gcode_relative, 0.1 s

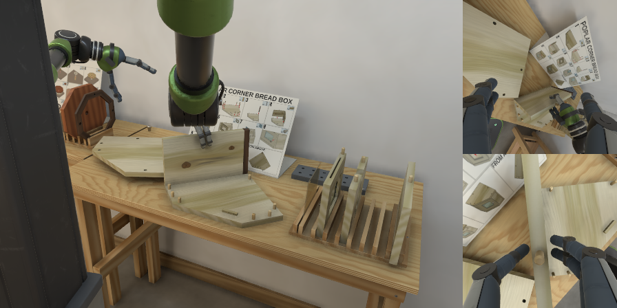R 737 -61 154, 12 -24 -96, -87 -50 2, 34, tips 0 -26 145, 12 25 147, -12 25 147. L 779 186 320, 40 -48 -78, 26 -76 60, 126, tips 0 75 145, 12 -74 147, -12 -74 147. Base. Camera -421 -355 654, 90 15 -42, 18 -98 2

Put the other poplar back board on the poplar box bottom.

T1 G91 G1 X0.0 Y0.0 Z3.0
T2 G91 G1 X-1.2 Y-1.8 Z0.0 A-0.1 B-0.2 C0.0 S126.1
